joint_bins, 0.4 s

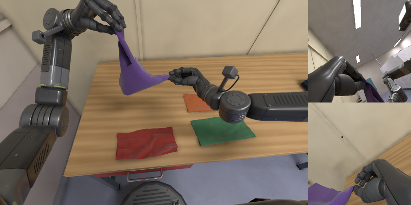R joints 100 66 -118 136 164 43 6, 455 -112 1079, 40 89 -21, 91 -41 0, 4, tips 15 39 124, 21 59 125, 4 59 125, -12 58 121, -27 60 109. L joints 66 11 -15 66 134 -93 -51, 461 50 1246, -41 -83 -37, 16 34 -93, 0, tips 15 -42 125, 20 -54 127, 5 -44 123, -12 -47 122, -28 -49 109. Torso joints 303. Base. Head -6 49. Camera 86 -9 1389, 63 -7 -77, -10 -99 0

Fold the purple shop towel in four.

128 128 128 128 128 128 128 41 128 127 127 128 129 128 128 128 128 128 129 128 128 130 128 128 128 128 128 128 128 128 0 128 128 128 128 128 128 128 128 128 128 128 128 128 128 128 128 128 128 128 128 128
